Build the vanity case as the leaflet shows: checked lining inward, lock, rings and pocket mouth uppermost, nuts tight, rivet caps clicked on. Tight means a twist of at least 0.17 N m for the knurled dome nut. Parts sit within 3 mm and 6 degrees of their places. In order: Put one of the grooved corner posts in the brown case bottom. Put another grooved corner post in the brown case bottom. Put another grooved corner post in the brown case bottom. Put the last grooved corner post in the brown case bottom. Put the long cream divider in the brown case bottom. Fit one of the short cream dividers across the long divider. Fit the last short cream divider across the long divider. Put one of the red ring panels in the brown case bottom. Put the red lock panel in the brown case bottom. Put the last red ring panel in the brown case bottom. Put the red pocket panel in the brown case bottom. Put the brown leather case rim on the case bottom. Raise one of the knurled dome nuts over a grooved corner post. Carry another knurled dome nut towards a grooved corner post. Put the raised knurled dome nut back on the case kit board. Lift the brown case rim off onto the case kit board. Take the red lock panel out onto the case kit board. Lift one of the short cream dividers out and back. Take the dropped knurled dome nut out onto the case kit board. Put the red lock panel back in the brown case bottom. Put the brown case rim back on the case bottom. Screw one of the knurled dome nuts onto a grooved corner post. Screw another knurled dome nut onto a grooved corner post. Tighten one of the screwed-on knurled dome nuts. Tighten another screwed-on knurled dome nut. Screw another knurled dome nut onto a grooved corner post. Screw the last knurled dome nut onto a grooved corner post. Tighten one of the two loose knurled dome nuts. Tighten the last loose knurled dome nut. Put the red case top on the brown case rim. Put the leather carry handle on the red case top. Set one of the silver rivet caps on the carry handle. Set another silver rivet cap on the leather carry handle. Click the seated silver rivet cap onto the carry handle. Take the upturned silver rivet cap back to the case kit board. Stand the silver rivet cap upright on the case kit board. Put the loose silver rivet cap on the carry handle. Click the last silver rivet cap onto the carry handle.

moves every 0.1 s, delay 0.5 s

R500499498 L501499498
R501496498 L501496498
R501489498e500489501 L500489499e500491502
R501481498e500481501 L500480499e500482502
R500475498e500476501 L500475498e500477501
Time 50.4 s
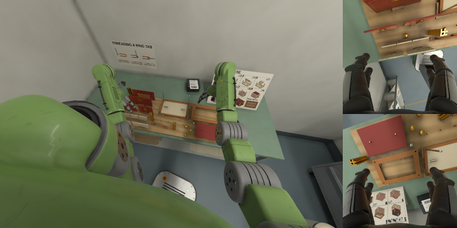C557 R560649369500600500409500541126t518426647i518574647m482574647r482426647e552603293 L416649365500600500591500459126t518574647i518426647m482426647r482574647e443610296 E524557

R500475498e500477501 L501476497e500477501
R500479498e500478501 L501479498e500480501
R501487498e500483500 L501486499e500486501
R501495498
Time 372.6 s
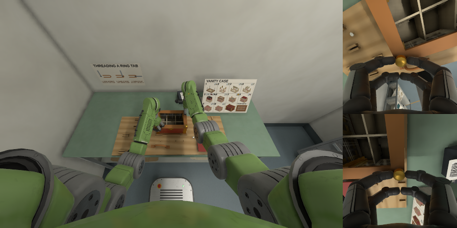C556 R526685382507600500499500600021t519481630i518518630m482509626r482492626e534618305 L466684344497600494593500463021t519520631i518483631m482492629r482508628e452633273 E500556

R494498503500446500500m500504502r500496502 L507499502500444500500t500498500m500496501
R493498502500446500500 L506499504500444500500r500502501
R493499500500446500500t500500501 L505500505500444500500
R492499498500446500500r500499500 L504499506500445500500t500499500
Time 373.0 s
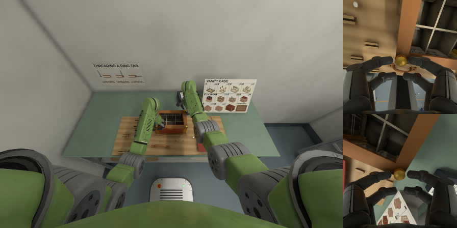C556 R525684385505600504437500578031t519476630i518523630m482518628r482482628e534617305 L469683344502600493595500531031t519525630i518478631m482482630r482518629e452634273 E500556

R492498497500446500500 L502499506500445500500
R493498496500446500500 L500499507501444500500
R494499495500446500500 L499500506500444500500
R494499494500446501500 L498499506500444500500
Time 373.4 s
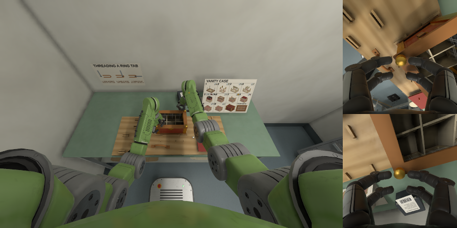C556 R523684386501600507402500519029t519477630i518522630m482521630r482479630e534617305 L471683345506600496551501586029t519523630i518478631m482478630r482522630e452636273 E500556

R495499492500446500500 L496500506500444500500
R497498491500446500500 L494500505500444500500
R498499490500446500500 L493499504500445500500
R500499491500446500500 L492499501500445500500
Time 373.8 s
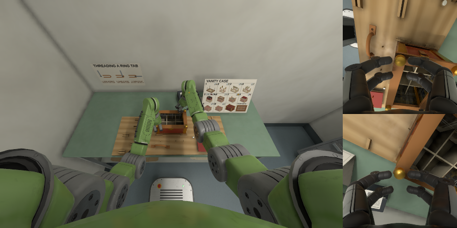C556 R519683385496600506418500443029t519477631i518522630m482522630r482478630e534616305 L472684349507600502472500596029t519522630i518478631m482478631r482522631e452638273 E500556

R502500491500446500500 L491500500500444500500
R504500491500447500500 L492501498500444500500
R505500492500446500500t500504499i500498500m500498500r500502500 L492500497500445501500t500497500i500503500m500503500r500497500
R506500493500445500500t500506499i500495500m500495500r500505500 L493500495500444500500t500495500i500505500m500505500r500495500
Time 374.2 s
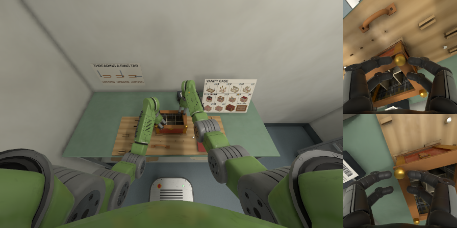C556 R517683382493600501483500401029t519477631i518522630m482522630r482478630e534615305 L470684351504600506411500545029t519522630i518478631m482478631r482522631e452639274 E500556

R506500494500450500500 L494500494500448500500i500505500r500495500
R504500496500469500500t500503500i500495500m500495500r500505500 L496501495500468500500t500497500i500505500m500505500r500495500
R501500497500493500500t500497500i500495500m500496500r500505500 L499500498500493500500t500498500i500500499m500504500r500495500
R497500500500520500500t500499499i500498499m500499499r500501499 L502500501500521500500t500501500i500502499m500502499r500498499
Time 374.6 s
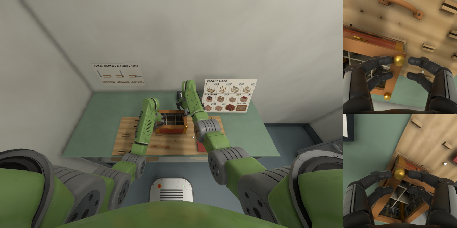C556 R519684379495600496566500425028t519478631i518522630m482522630r482478630e534614305 L466684352497600506410500456028t519522630i518478631m482478631r482522631e452639274 E500556

R494500502500542500500t500502498i500495497m500496497r500504497 L505500503500543500500t500499498i500506497m500504497r500496497
R494499504500552500500t500506497i500491495m500493496r500507496 L507500503500554500500t500496497i500511495m500507495r500493495
R495499505500553500500m500493496 L507500502500555500500i500511495m500508496r500493496
R496498506500554500500t500507498i500489496m500493498r500507498 L508499500500556500500t500494497i500512495m500507497r500493497
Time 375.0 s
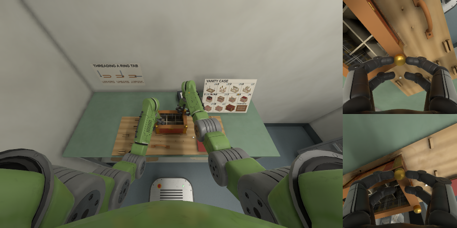C556 R520684377497600494593500462020t519482631i518518631m482516630r482484630e534613305 L464684350495600504441500419020t519517631i518481631m482484631r482516631e452639273 E500556

R497498507500554500500m500495499 L508499498501556500500t500494498m500505499r500495499
R499498507501554500500 L507499497501555500500t500493498
R500498507501554500500 L507499495500555500500
R502499507500554500500i500490495m500500501r500500501 L506499494500556499500t500494498i500510496m500501501r500499501
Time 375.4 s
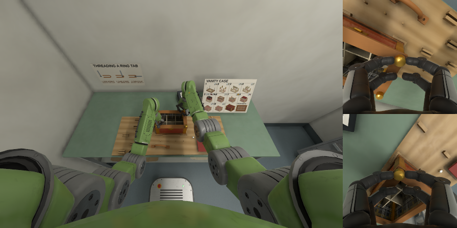C556 R518685379494600496548500412018t519482629i518516629m482510627r482490627e534614305 L467685352499600506403500477018t519517629i518483630m482490627r482510627e452639274 E500556

R504499506500554500500t500504498i500492496m500502501r500499501 L505500493500556499500t500495498i500509497m500499501r500501501
R505499505500554499500t500503498i500493497m500503501r500497501 L504500492500556500500t500497499i500507498m500498502r500502502
R506499504500554499500t500502499i500495498m500504502r500496502 L502500491500555500500i500506498m500497502r500503502
R508499503500554500500t500501499i500496498m500504502r500496502 L500500490500555500500t500498499i500505498m500496502r500504502
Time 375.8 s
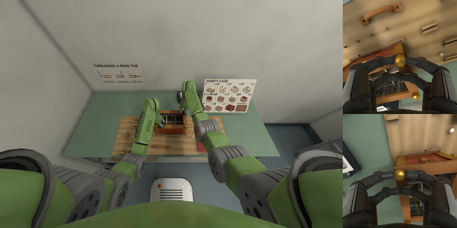C556 R518684383493600502470500404017t519483630i518516631m482506626r482493626e534616305 L470684351503600506417500556017t519517630i518484630m482493626r482507626e452638273 E500556

R508499501501554500500 L499500490500556500500i500504498r500504501e500500501
R509499499500554500500t500502499i500495498m500501500r500499500 L498500491500556500500t499498499i500503499m500497501r500503501e500499501
R509499498500554500500t500503498i500493497m500499499r500501499 L496500491500556500500e500497500
R508499497500554500500t500505498i500491496m500497498r500503498 L495499492500556500500t500497499i500504498m500500499r500499500e500496501
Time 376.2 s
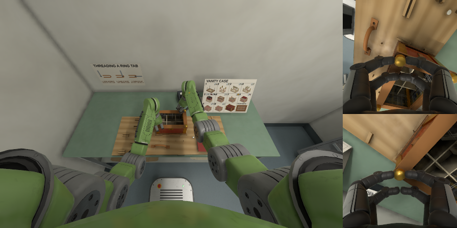C556 R520684386497600506411500454018t519483630i518517631m482509628r482491628e534616306 L472684348507600501484500599018t519517631i518484631m482492628r482508628e452637274 E500556

R508500494500554500500i500490496m500496498r500504498 L494500493500556500500t500495498i500506497m500502499r500498499
R507499492500554500500 L493500495500555500500i500507497m500503498r500497498
R505499491500554500500 L492499496500555500500t500495498m500503499r500497498
R504499491500553500500i500492496 L492499498500556500500
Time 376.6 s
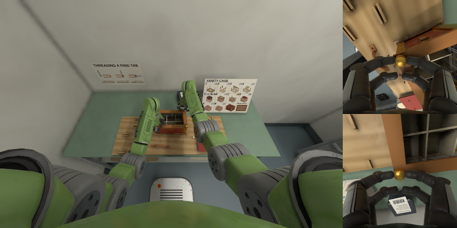C556 R523684386502600507405500531019t519482630i518517631m482511629r482488629e535617305 L471684345505600496561500579018t518518631i518484631m482488630r482512630e452636273 E500556

R503499491500550500500i500493497m500501501r500499501 L492499499500552500500
R501499493500532500500t500504498m500502501r500498501 L495499499500533500500
Ri500494497 Lt500496498i500506497m500499500r500501500
R501499498500502500500t500503498i500495498m500502501r500498501 L500500498500502500500m500499501r500501501
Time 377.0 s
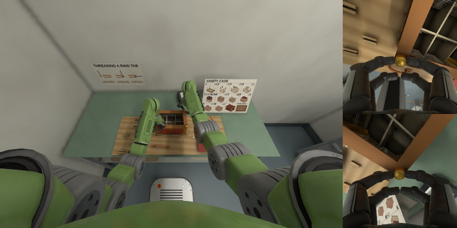C556 R526684384506600504448500585018t519483630i518516631m482508627r482492627e535618305 L469685343501600493598500519018t518518631i518484631m482490628r482510628e452635272 E500556

Rm500502501r500498501 Li500505498m500498501r500502501
L500499498t500497499
L500499499500500500500
hold
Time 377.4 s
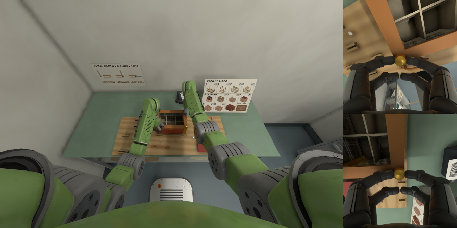C556 R527684381507600500503500600018t519483630i518516631m482509627r482491628e535618304 L466685343497600493592500460017t518518631i518484631m482491628r482509628e452633272 E500556

hold
hold
R500499498500499500500t500503499i500495498 L500499498501499500500i500504498
R500498499500495500500t500501499i500498499 L501499498501494500500t500499499i500502499
R500498501500477500500t500499500i500501500 L504499498500476500500t500501500i500499500
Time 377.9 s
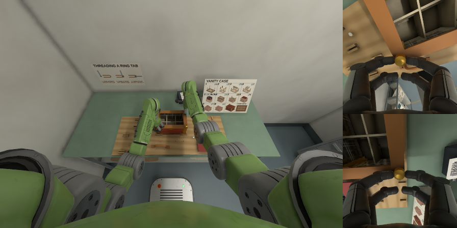C556 R527684381507600500503500600018t519482630i518517631m482511628r482489629e535618305 L466685343497600493591500459018t519518631i518484631m482490629r482510629e452633272 E500556

R499497504500459500500m500501500r500499500 L506498497500457500500i500499500m500499500r500501500
R498497506500449500500t500498500i500501500m500503500r500497500 L508497499500447500500t500502500i500498500m500498500r500503500
R496498506500446500500t500497500i500502500 L508498500500444500500t500502500i500498500m500497500
R495499505500446500500t500495499i500504499m500506500r500494500 L508498503500444500500t500505500i500496500m500494500r500506500
R494498504500446500500t500497500i500505499m500508501r500492501 L507498504500444500500i500496500m500491501r500509501
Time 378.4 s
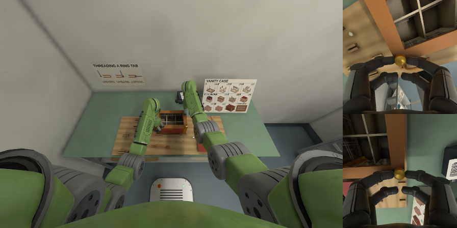C556 R527684382507600500496500600019t519482630i518517631m482511628r482489629e534618305 L466685343497600493594500466019t519518631i518483631m482490629r482510629e452633272 E500556

R492498502500446500500i500503500m500508502 L506498505500445500500t500502500r500508502
R492499500500446500500i500501500r500495502 L505499505500445500500t500499500m500494502
R492499499500446500500i500499500r500497501 L503499507500444500500r500503501
R492499498500446501500 L501500507500444500500m500498501
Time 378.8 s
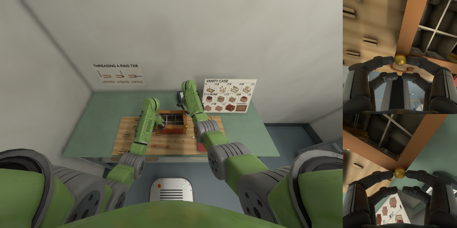C556 R525684385505600505429500571024t519479630i518520631m482513628r482487629e534617305 L470684343503600493591500541023t519520631i518481631m482488629r482513629e452635273 E500556

R492499496500447501500 L500499507500445500500i500500499
R493499495500447500500m500501500 L498499507500445501500
R495499493500446500500 L497499507500444501500
R496499491500446500500 L495500506500444500500
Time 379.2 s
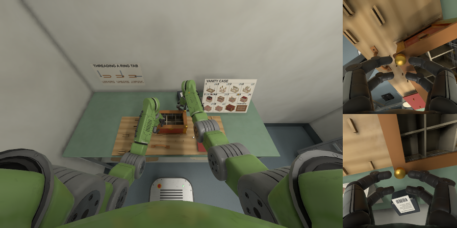C556 R522684386500600507400500499030t519477630i518523631m482521630r482479630e534616306 L472684346507600497532501595029t519523631i518477631m482479630r482521630e452637273 E500556

R497498491500446500500 L494499504501444500500
R498499490500446500500 L493499503500445500500
R500499491500446500500 L492499501500445500500
R501500491500446500500 L491500500500444500500
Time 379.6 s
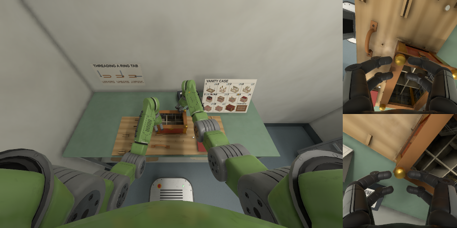C556 R519684385495600504430500428029t519477630i518522631m482522630r482478630e534615306 L472684349506600503453501588029t519522631i518478630m482478631r482522630e452638274 E500556

R503500491500446500500 L492501498500444500500
R505500491500446500500t500503500i500497500m500497500r500502500 L492500497500444500500t500497500i500502500m500503500r500497500
R506500493500446500500t500505500i500495500m500495500r500505500 L493500495500444500500t500495500i500505500m500505500r500495500
R506500494500450500500i500495500 L494500494500448501500t500495500m500505500
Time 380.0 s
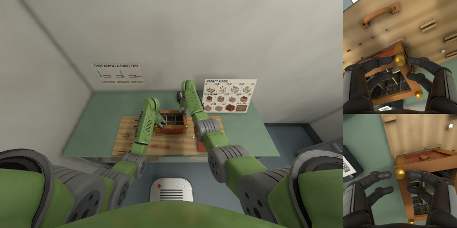C556 R517683382493600500503500400029t519477630i518522631m482522630r482478630e534614305 L469684352502600506403501526029t519522631i518478630m482478631r482522630e452639274 E500556

R504500496500469500500t500504500i500495500m500495500r500505500 L497501495500468501500t500496500i500505500m500505500r500495500
R501501498500492500500i500495500m500495500r500505500 L499501498500493500500i500499500m500504500r500496500
R498500500500520500500t500500499i500497499m500497499r500502499 L502500501500522500500t500500498i500503498m500503498r500497498
R495500502500542500500t500502498i500493496m500495497r500505497 L505500503500543500500t500498497i500507497m500506497r500495497
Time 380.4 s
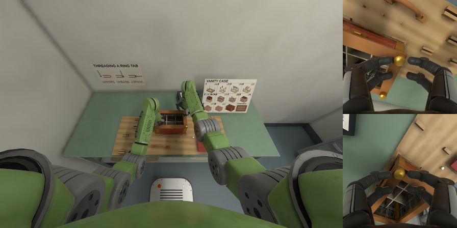C556 R519684378496600495574500432027t519478630i518521630m482521630r482479630e534613305 L465684351497600506416501446027t519521631i518478630m482479631r482521630e452639273 E500556

R494500504500552500500t500505497i500490494m500493495r500507495 L507500504500553500500t500496496i500512495m500508495r500492495
R495499505500554500500i500491495 L508499502500555500500i500510496
R496498506500554500500t500507498i500489496m500493498r500507498 L508499500500556500500t500494498i500511496m500506498r500494498
R497498507500554500500 L508499499500556499500t500493498i500511496m500504499r500496500
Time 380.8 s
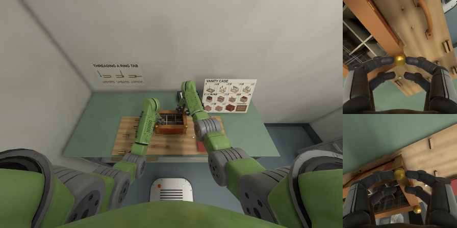C556 R520684378497600494591500459019t519482630i518517631m482515630r482485630e534613305 L464685350495600505438500422020t519517631i518481631m482485631r482515630e452639274 E500556

R499498507501554500500 L507499497500556499500
R501499507501554500500m500499500r500501500 L507499495501556500500m500502500
R503499507500554500500t500505498i500490496m500501501r500499501 L506500493501555500500t500495498i500509496m500500501r500500501
R504499506500554500500t500503498i500492496m500503501r500498501 L505500493500555500500t500496498i500507497m500498501r500502501
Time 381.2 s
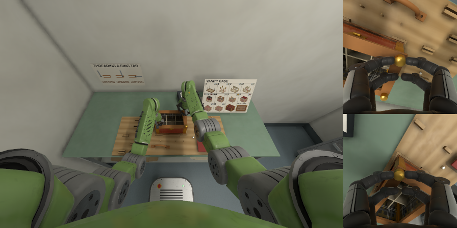C556 R518685380494600497539499408018t519482629i518516630m482509626r482491626e534614305 L467685352499600507401500487017t519517629i518483630m482492626r482508626e452639273 E500556

R506499505500554500500t500502499i500494497m500504502r500496502 L504500491500556500500t500497499i500506498m500497502r500504502
R507499504500554500500t500501499i500495498m500504502r500496502 L502500491500556500500t500498499i500505498m500496501
R508499503500554499500i500496498m500504502r500496502 L501500490500556500500t500498500i500504499m500496502r500504502e500500501
R508499502500554499500i500495498 L499500490500555500500t500499499i500503498r500503501e500500500
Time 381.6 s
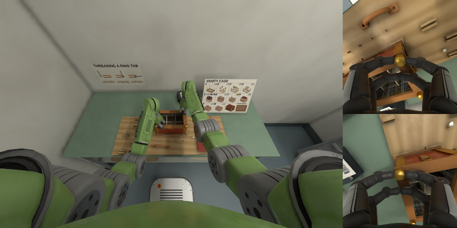C556 R518684383493600502462500408017t519483630i518516631m482507627r482493627e534615306 L471685351504600506423500564017t519516630i518483630m482493627r482507627e452638273 E500556

R508499500501553500500i500494497m500501500r500499500 L497500491500555500500i500503499e500498500
R509499498501554500500t500503499i500492497m500498499r500502499 L496500492500556500500t500497499i500504498m500501500r500500499e500497501
R508500495500554500500t500505498i500491496m500496498r500504498 L495500493499556500500t500495498i500506497m500503498r500497498
R508499494500554500500i500490496m500495498r500505498 L493500494499555500500t500494498i500508497m500504498r500496498
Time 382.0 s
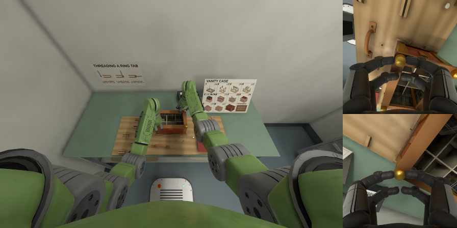C556 R520684386497600506407499464018t519483630i518517631m482511629r482489629e534616306 L472685348507600500495500600018t519517631i518483631m482490629r482510629e452637273 E500556

R506499493500554500500i500490495 L492500495500555500500m500504498r500496499
R505499492500554500500i500491496m500499500r500501500 L492499496500556500500i500508496
R504499491500554500500t500504498i500492496m500501500r500499500 L492499498500556500500i500507497r500499500
R503499491500550500500t500503499i500493497m500502501r500498501 L492500500500552499500t500496498m500499500r500501500
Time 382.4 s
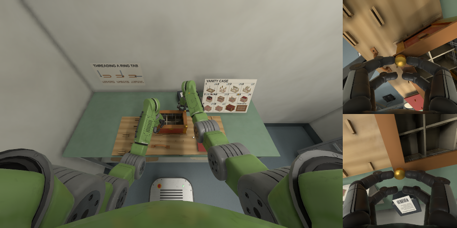C556 R524684386503600507409500541018t519482630i518517631m482511629r482489629e534617305 L471685344505600495569500572018t519518631i518483630m482489629r482512629e452636273 E500556

R501499494500532500500i500494497m500503501r500497501 L495500500500533499500t500496499i500506498m500498501r500502501
Rr500497501 L498500499500512500500t500497499i500504498m500497501r500503501
Rt500502499i500496498m500503501r500497501
R501499498500500500500 Lt500498499m500497501r500502501
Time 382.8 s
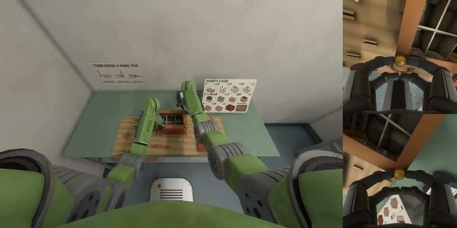C556 R526684383507600503465500594018t519483630i518516631m482508627r482492627e534618305 L468685343499600493600501499017t519517631i518484630m482493628r482508628e452634272 E500556

Lm500498501
Lt500497499m500500501
Ri500496498 L500499498t500497499m500501500r500499500
R500499498500499500500t500501500i500499500 Lt500499500i500501500r500499500
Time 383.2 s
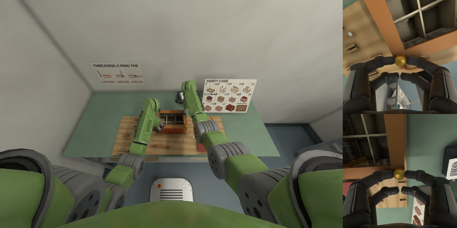C556 R527684382507600500503500600018t519482631i518516631m482510628r482490628e534618305 L466685343497600493592500460018t519518631i518484631m482491628r482510628e452633272 E500556

R500499499500495500500t500499500i500501500 L501499498500496500500t500501500i500499500m500499499r500501500
R500498502500478500500t500498500i500501500m500501500r500499500 L503499498500477500500i500499500m500498500r500502500
R499498505500459501500t500498500i500502500m500502500r500497500 L506498498500457500500t500502500i500498500m500497500r500503500
R497498506500449501500t500497500i500502500m500503500r500496500 L508497499500447501500t500503500i500497500m500497500r500503500
R496497506500446500500t500495499i500505499m500508500r500492500 L509498500500445501500t500506500i500494500m500492501r500508501
